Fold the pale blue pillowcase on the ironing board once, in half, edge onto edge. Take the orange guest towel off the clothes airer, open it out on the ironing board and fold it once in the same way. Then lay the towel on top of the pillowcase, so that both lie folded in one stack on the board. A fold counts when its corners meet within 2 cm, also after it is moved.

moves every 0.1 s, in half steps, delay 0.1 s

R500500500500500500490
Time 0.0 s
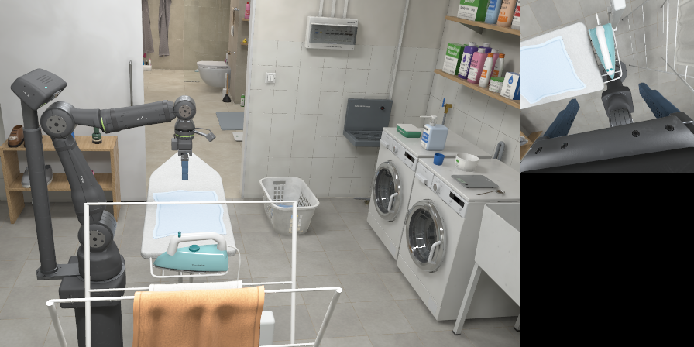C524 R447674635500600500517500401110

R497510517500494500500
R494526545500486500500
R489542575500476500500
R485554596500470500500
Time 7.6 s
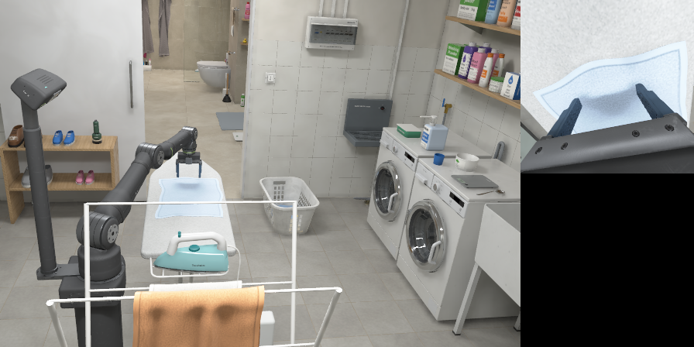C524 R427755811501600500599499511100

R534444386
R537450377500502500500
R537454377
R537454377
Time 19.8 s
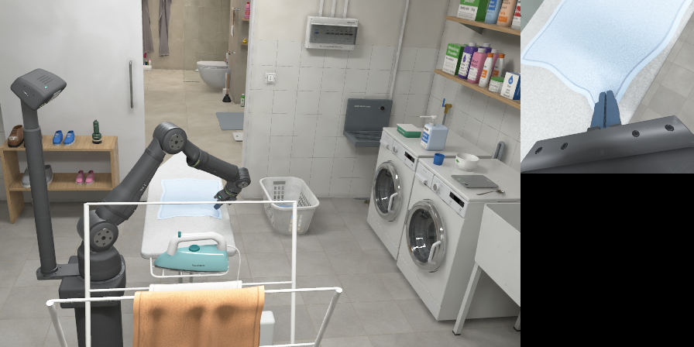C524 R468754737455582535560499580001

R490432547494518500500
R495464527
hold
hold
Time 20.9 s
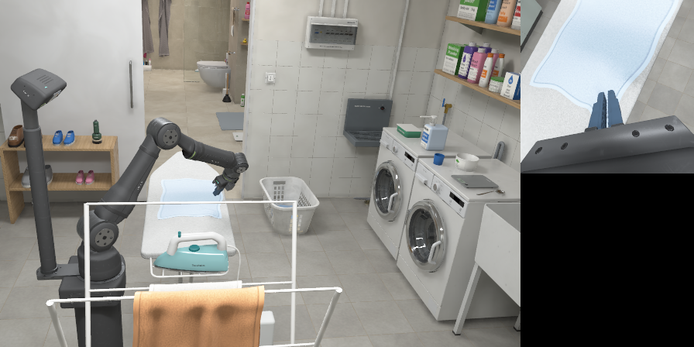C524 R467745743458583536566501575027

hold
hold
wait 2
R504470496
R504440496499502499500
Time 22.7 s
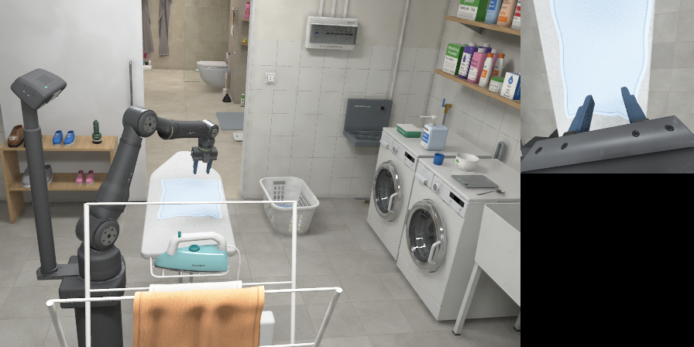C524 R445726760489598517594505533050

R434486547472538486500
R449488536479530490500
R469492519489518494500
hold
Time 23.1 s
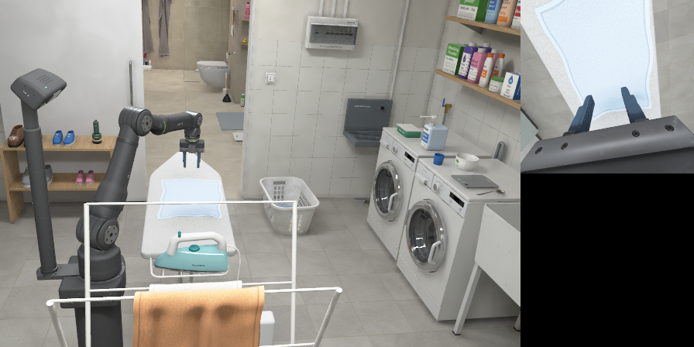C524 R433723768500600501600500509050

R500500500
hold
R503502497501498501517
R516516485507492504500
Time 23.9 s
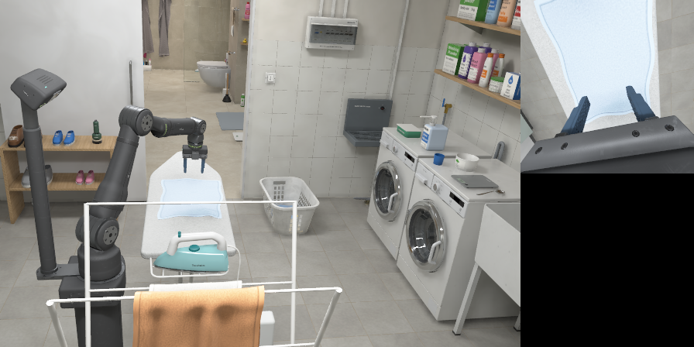C524 R442731760492599514597504525067

R542538457520476509500
R534532464517480506500
R536532462517480506500
R536532465518480507500
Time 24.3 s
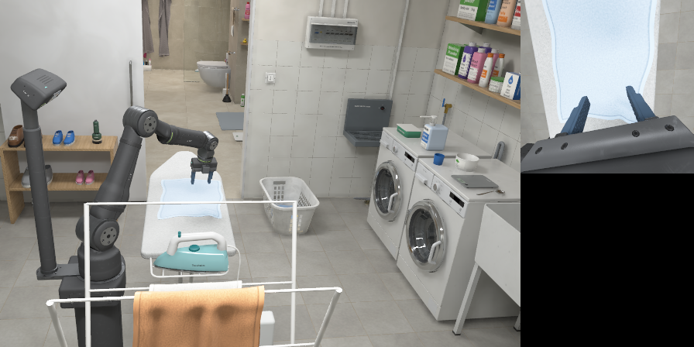C524 R450739751484595526591505540067

R533530465517482509500
R533530465515482507500
R536532462517480509500
R546544452521474510500
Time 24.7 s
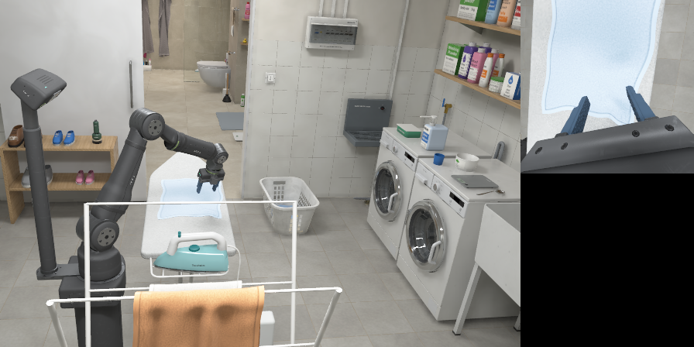C524 R457745744474590534585505553067

R553554443527470510500
R544560451523476509500
R530560468515484507500
R513554487
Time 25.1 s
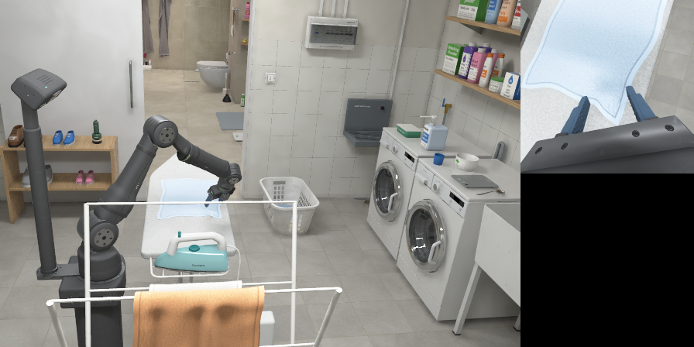C524 R465757734462582542575501567067

R504544496
R497526500
hold
R500500500
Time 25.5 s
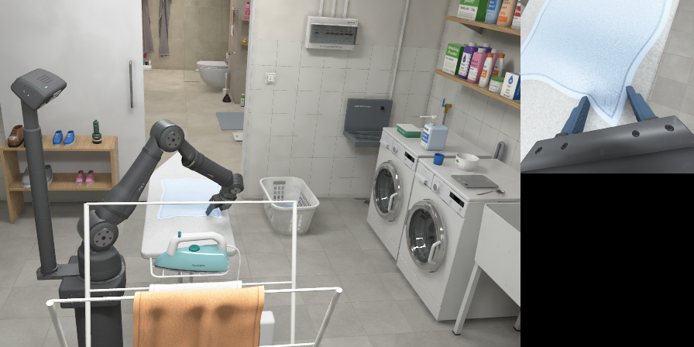C524 R466763734461582542574501567067

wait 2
R500502500
hold
R500504500500498500500
hold
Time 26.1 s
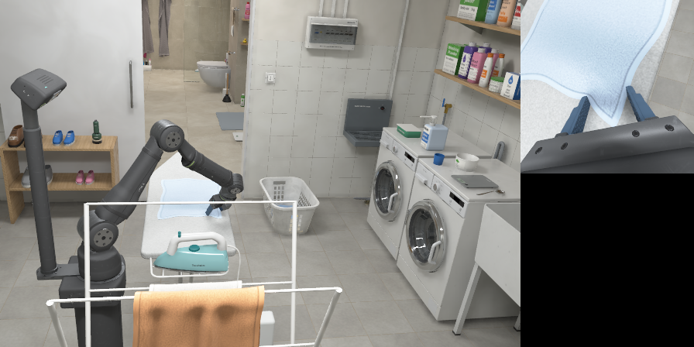C524 R466763734461582542574501568067

R500504500
R500504500
hold
R500504500
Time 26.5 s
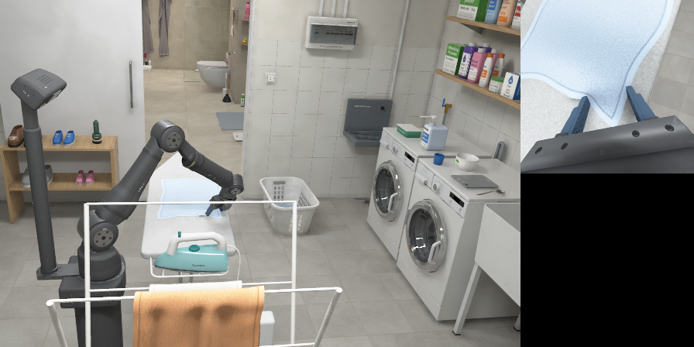C524 R466764734461582542573500568067

hold
R500500500
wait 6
R500502500
R500504500
hold
hold
R500504500500500500490
R500504500500500500490
R500504500500500500490
hold
R500504500500500500490
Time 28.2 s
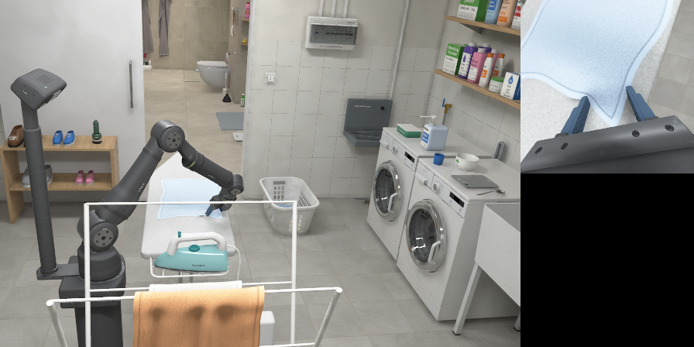C524 R466764734461582542573500568058

R500504500500502500490
R500504500499502499490
R500504500499500499490
R500504500500500500490
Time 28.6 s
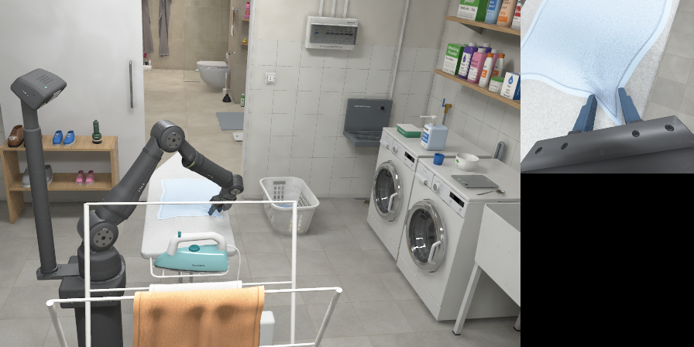C524 R466764734462582542574500567038

R499504499500500500490
R500504500499500501490
R499504501499500501490
R499504501500500500490
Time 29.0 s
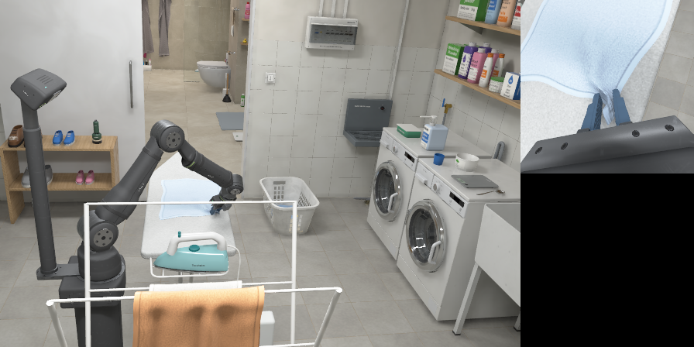C524 R466764734461582542574500567019

R499504499500500500491
R499504499500500500494
R500504500500500500495
hold
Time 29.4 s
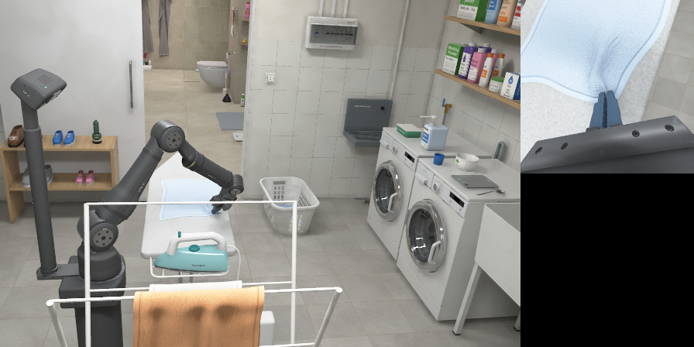C524 R466764734461582542574500567003

hold
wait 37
R497472511
R495444524
R494420537499504499500
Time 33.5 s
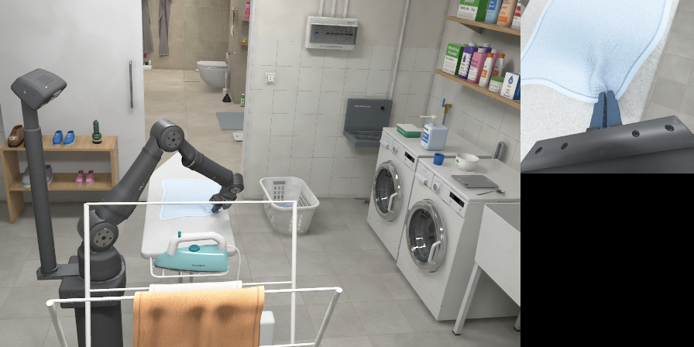C524 R466758736461582542574500567003

R495418544494510500500
R492416552492522500500
R491426559486532500500
R491432568483544500500
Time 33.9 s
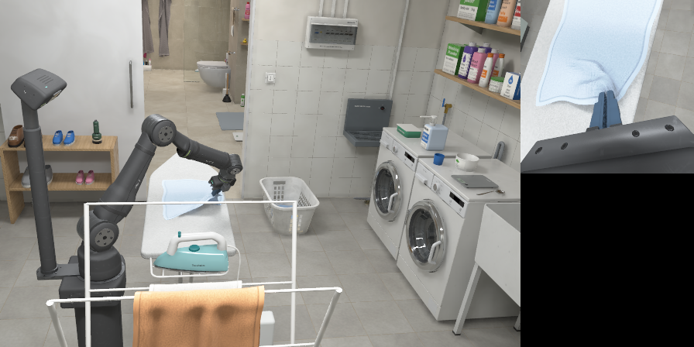C524 R464742746468585542583504556003

R492444572480548500500
R491460562483544500500
R492474552486536500500
R495482541489532500500
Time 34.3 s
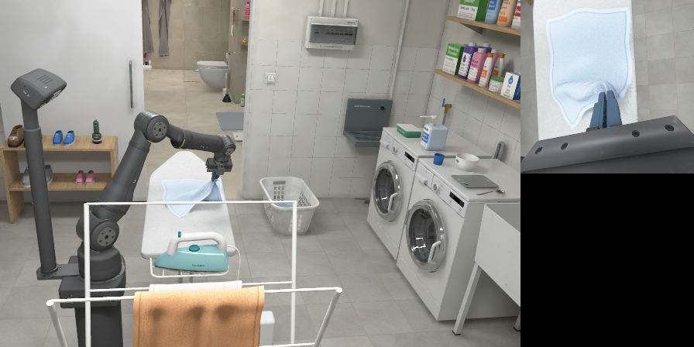C524 R463733759480590539595509528003

R495486541489530500500
R495488541489528500500
R494492542487528498500
R495494541487530498500
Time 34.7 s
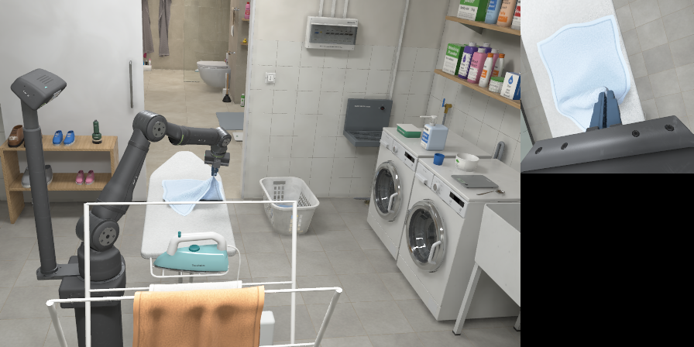C524 R462731767488593535599510507003

R494496542489532500500
R491500556484540498500
R489504572479550498500
R488518582477556500500
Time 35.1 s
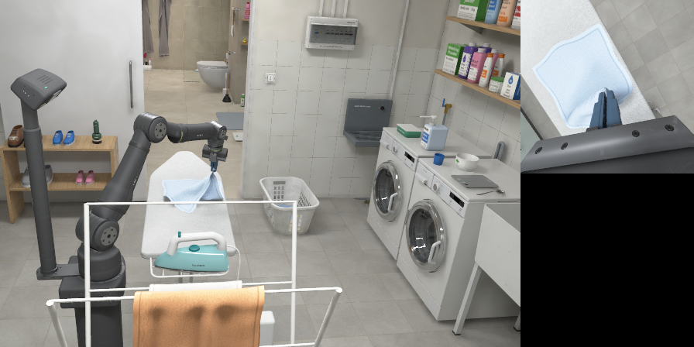C524 R460730779497597525597508478003

R491532579477558500500
R488546579479554498500
R491558573482544498500
R492570561489530500500
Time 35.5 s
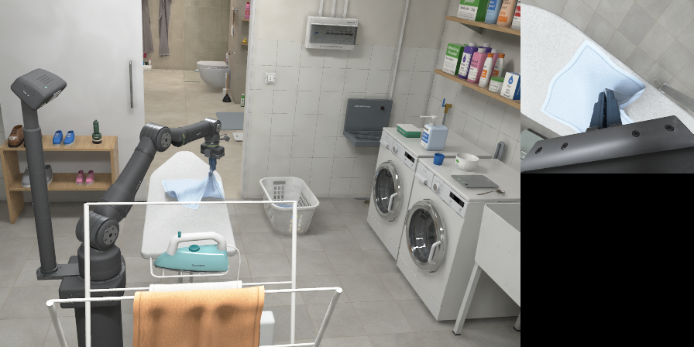C524 R458739795505599510583502444003

R494580551494518500500
R495570538
R497560528500502500500
R498534516
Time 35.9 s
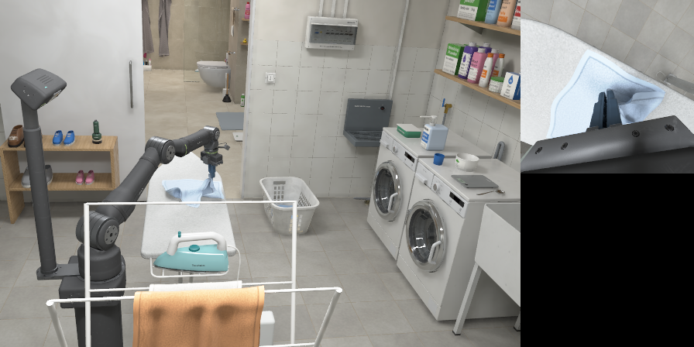C524 R457753803505600506578500437003

hold
hold
hold
hold
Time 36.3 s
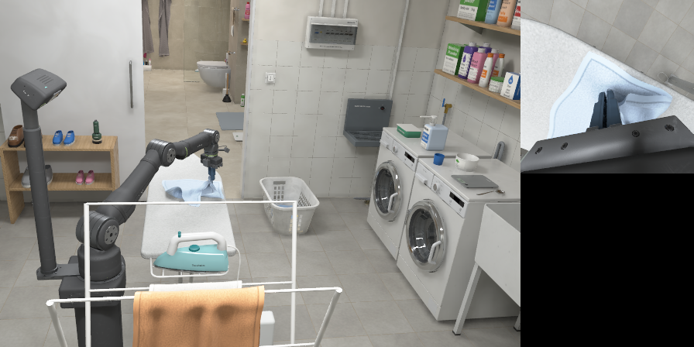C524 R457755804505600507578500437003

R500500500500500500540
R500500500500500500540
R500500500500500500540
R500500500500500500535
hold
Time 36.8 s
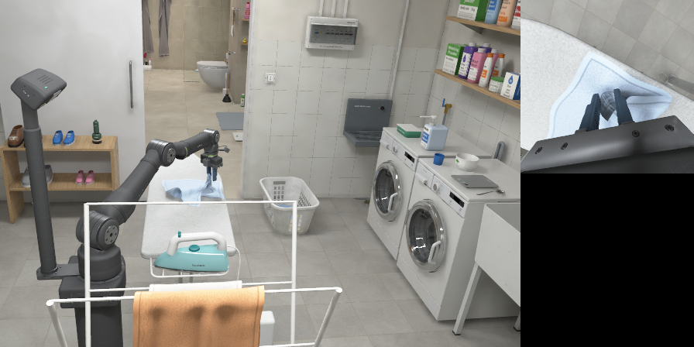C524 R457755804505600507578500437043

hold
hold
hold
hold
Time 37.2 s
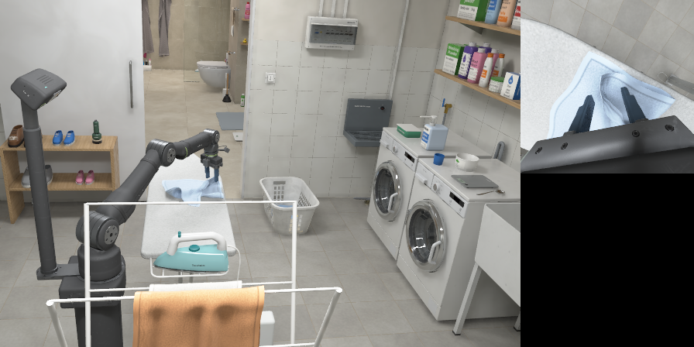C524 R457755804505600507578500437050

hold
hold
R500466500
R496432493500498500500
R481408471497484500500
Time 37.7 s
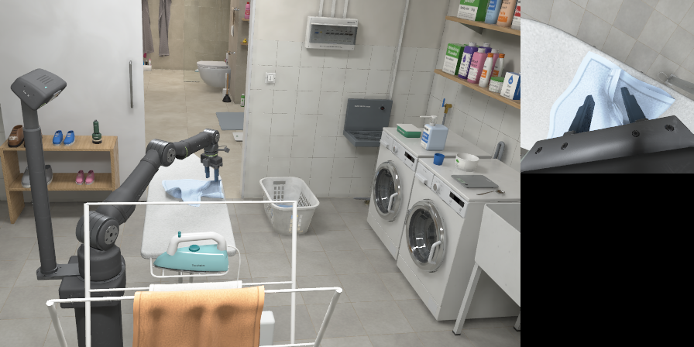C524 R457751804505600507578500437050

R461412443496466501500
R443420416496448501500
R433436397493438501500
R428446392491434503500
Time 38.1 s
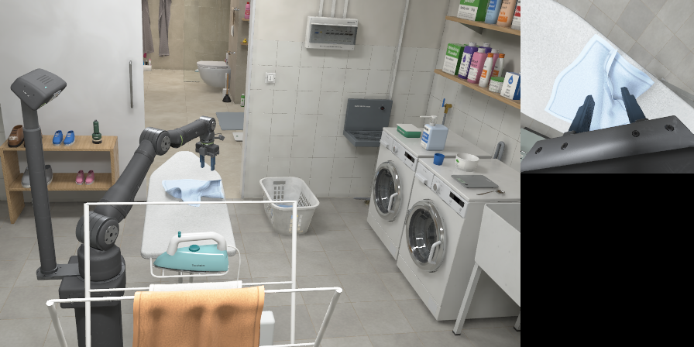C524 R448734791503600505592499460050

R433454397491438503500
R442460412493446501500
R456470432494458503500
R474482462496476501500
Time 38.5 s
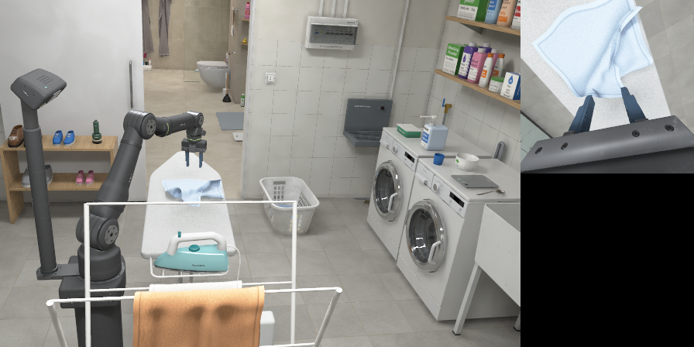C524 R435725772501600501600499501050

hold
hold
hold
hold
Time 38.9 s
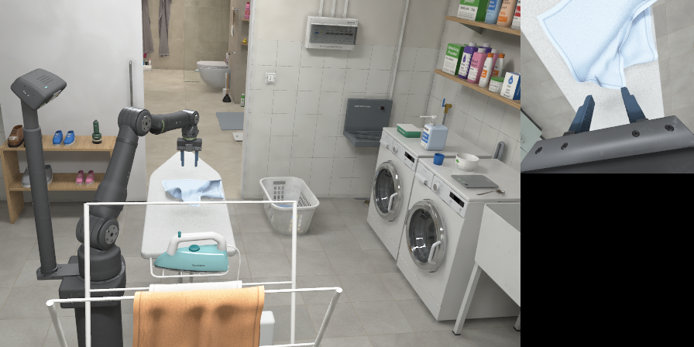C524 R433723768501600500600499508050

hold
R506518494511492506525
R511536486524482510500
R519552479537472515500
R519560479544468516500
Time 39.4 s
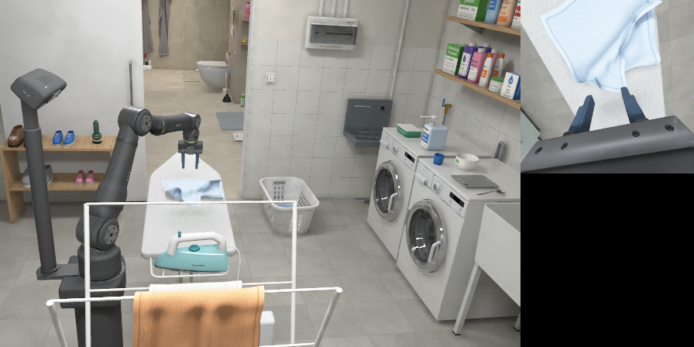C524 R434728767495599510599503516067

R519556479541472516500
R513544482534478512500
R512538483530480510500
R512536483527480510500
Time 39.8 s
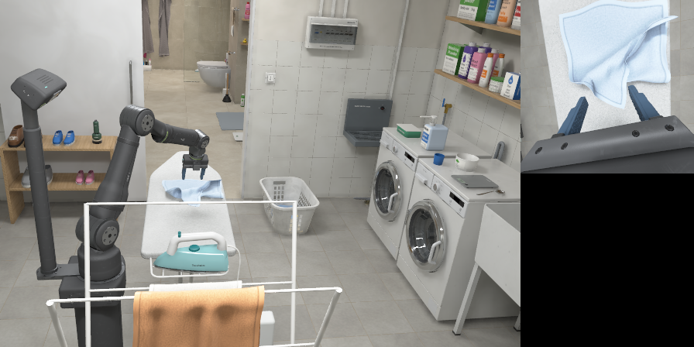C524 R437739763482592534593505535075

R510536485525480512500
R509534486527480510500
R510536485527480510500
R510536485525482509500
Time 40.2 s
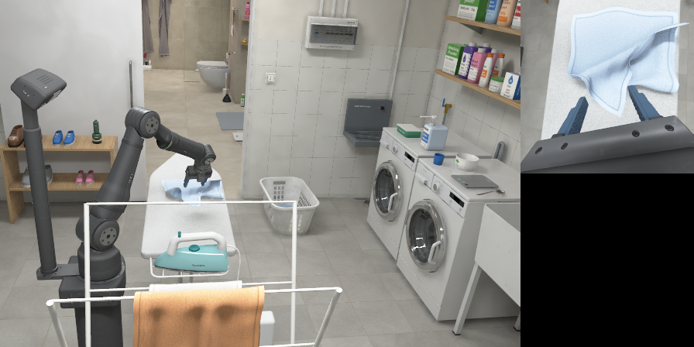C524 R439746760469582548587504549075

R510546485525482509500
R509560486523484509500
R507562490514490506500
R501552496
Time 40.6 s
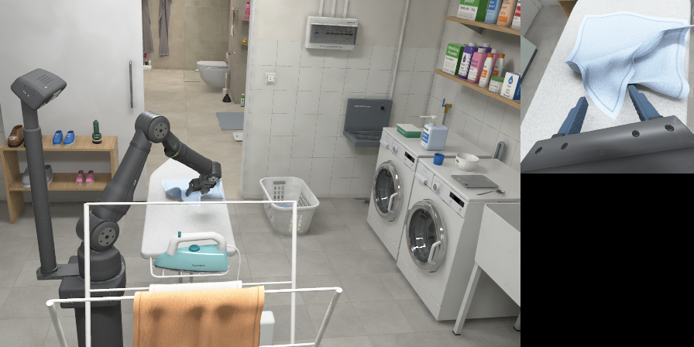C524 R442756757458571556581500559075

R499530499
R500512500
hold
hold
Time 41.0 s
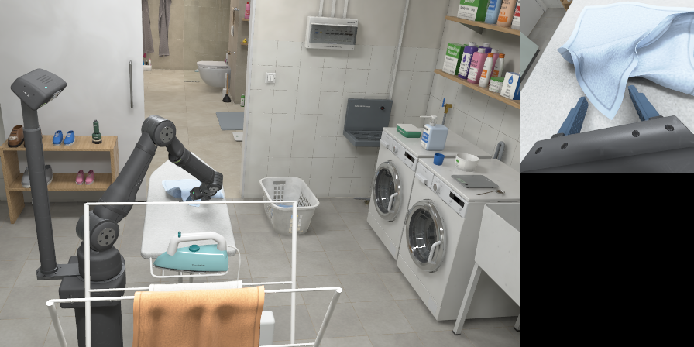C524 R442762756458571557580500560075

R500502500
hold
R500504500
hold
R500504500
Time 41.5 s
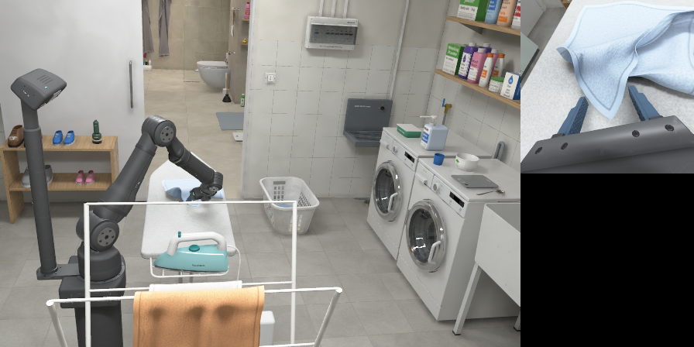C524 R442762756458571557580500560075

R500504500
R500504500
R500504500
R500504500
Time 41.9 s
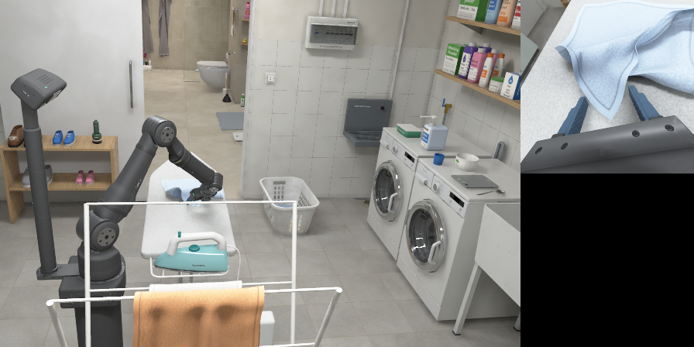C524 R442763756458571557580500560075

R500504500
R500504500
R500504500
R500504500
